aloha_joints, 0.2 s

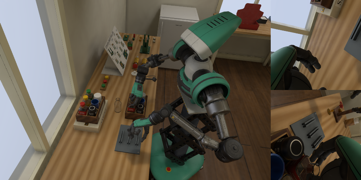R joints 44 35 -52 124 53 -71 -33, 407 8 126, 42 -1 -91, -4 100 -3, 23, tips 15 28 124, 24 66 125, 6 66 125, -10 43 56, -22 42 51. L joints -13 69 21 138 49 -73 0, 421 338 193, 23 41 -88, -87 50 0, 38, tips 15 -20 124, 23 -73 125, 6 -73 125, -10 -40 66, -22 -39 59. Torso joints 300. Base. Camera 542 948 1061, -11 -75 -66, -99 11 5
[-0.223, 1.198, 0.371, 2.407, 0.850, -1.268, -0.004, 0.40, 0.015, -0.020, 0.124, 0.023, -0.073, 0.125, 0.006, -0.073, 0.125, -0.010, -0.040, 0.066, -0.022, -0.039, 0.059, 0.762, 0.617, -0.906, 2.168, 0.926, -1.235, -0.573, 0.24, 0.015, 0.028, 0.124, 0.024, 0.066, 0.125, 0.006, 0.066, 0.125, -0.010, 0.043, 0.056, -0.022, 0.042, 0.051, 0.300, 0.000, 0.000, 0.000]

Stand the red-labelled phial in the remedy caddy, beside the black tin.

[-0.224, 1.196, 0.372, 2.408, 0.850, -1.268, -0.005, 0.40, 0.015, -0.020, 0.124, 0.023, -0.073, 0.125, 0.006, -0.073, 0.125, -0.010, -0.040, 0.065, -0.021, -0.039, 0.059, 0.756, 0.617, -0.911, 2.168, 0.917, -1.229, -0.574, 0.08, 0.017, 0.040, 0.121, 0.023, 0.060, 0.125, 0.006, 0.061, 0.123, -0.010, 0.043, 0.056, -0.021, 0.042, 0.051, 0.300, 0.000, 0.000, 0.000]
